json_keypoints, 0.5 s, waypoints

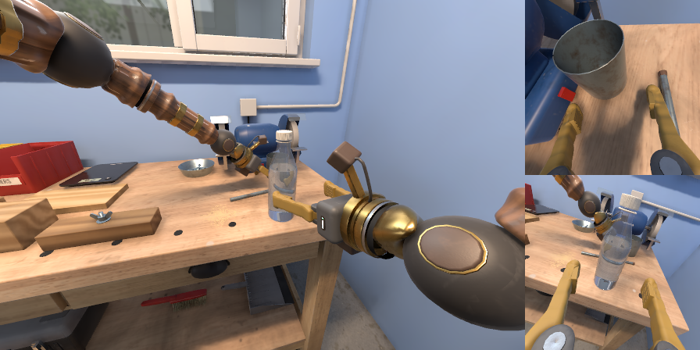R 452 132 110, 60 77 -22, 79 -61 1, 96. L 667 344 25, 70 -25 -67, -33 -94 1, 100. Camera 169 49 271, 78 49 -39, 53 -85 -1
{"right": {"points": [380.5, 39.6, 136.5, 406.2, 167.5, 109.4, 498.0, 96.8, 110.4]}, "left": {"points": [583.2, 373.9, 105.1, 647.3, 287.3, 25.3, 686.9, 400.1, 24.4]}}

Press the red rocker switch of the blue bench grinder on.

{"right": {"points": [380.5, 39.8, 136.9, 406.2, 167.6, 109.5, 497.9, 96.8, 110.5]}, "left": {"points": [589.3, 371.9, 102.3, 653.4, 285.3, 22.4, 693.0, 398.2, 21.5]}}
